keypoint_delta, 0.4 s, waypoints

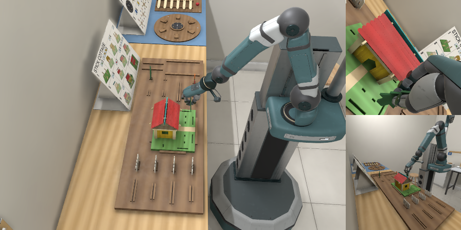R 93 1109 1016, 1 98 19, -100 0 5, 0, tips 15 40 125, 21 54 126, 4 55 126. Base. Camera 1258, 1 76 65, 100 -1 0

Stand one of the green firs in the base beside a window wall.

R500500500t502513496i499490496m499496498 B614500502
